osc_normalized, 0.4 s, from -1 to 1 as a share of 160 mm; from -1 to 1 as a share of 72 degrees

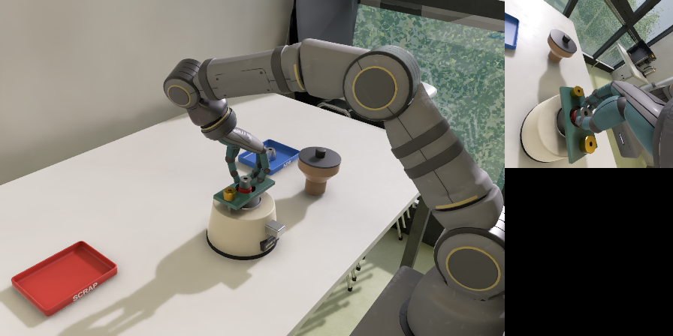R 471 -9 878, 1 0 -100, -74 -67 0, 15, tips 14 25 104, 20 52 106, 5 54 105. Base. Camera 27 594 1334, 50 -71 -50, -79 -61 6

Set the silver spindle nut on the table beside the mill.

[0.003, -0.003, 0.005, 0.001, 0.001, 0.640, 0.99, -0.001, 0.017, -0.003, -0.004, -0.008, -0.005, 0.001, -0.007, -0.001, 0.000, 0.000, 0.000]
